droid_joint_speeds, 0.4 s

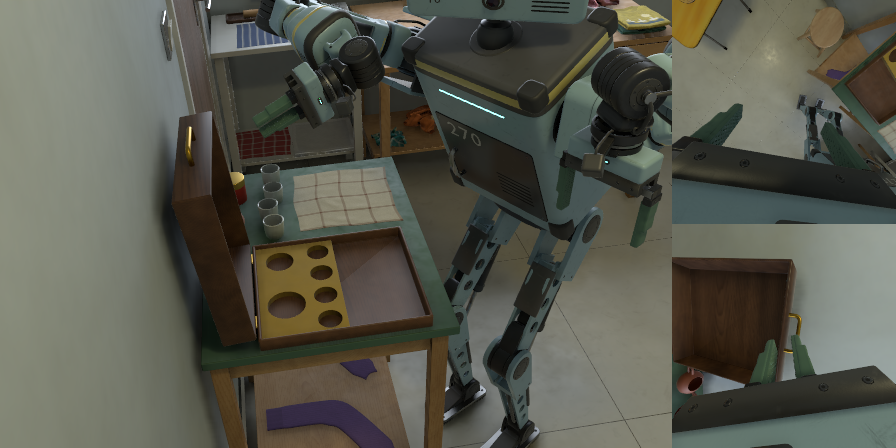R joints 142 27 -95 117 -132 102 -6, 559 -130 419, 89 -27 -36, 41 15 90, 21. L joints 27 121 20 109 128 -99 27, 354 416 404, 0 0 -100, 0 -100 0, 110. Torso joints 429. Base. Camera 1104 803 998, -47 -64 -60, -78 63 -6

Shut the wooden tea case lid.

[0.12, -0.13, -0.46, -0.29, -0.23, -0.02, 0.66, 0.81, 0.00, 0.00, 0.00, 0.00, 0.00, 0.00, 0.00, 0.00, -0.001, 0.000, 0.000, 0.000]
